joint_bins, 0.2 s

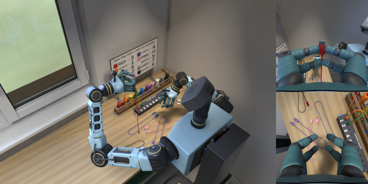R joints 25 47 -18 130 76 -95 72, 409 -146 166, 17 47 -87, 94 -33 0, 22, tips 18 -19 131, 19 19 131, -19 18 131, -19 -18 131. L joints 64 38 -14 103 135 -75 63, 388 97 549, -17 -99 0, -99 17 0, 10, tips 19 13 108, 19 -13 108, -19 -6 109, -19 6 109. Torso joints 677. Base. Camera -286 624 1294, 56 -44 -70, -64 -77 -2

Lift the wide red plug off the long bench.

128 128 128 128 128 128 128 49 128 128 128 128 128 128 128 128 128 128 128 128 124 125 125 126 125 128 122 0 128 128 128 128 128 128 128 128 128 128 128 128 128 128 128 128
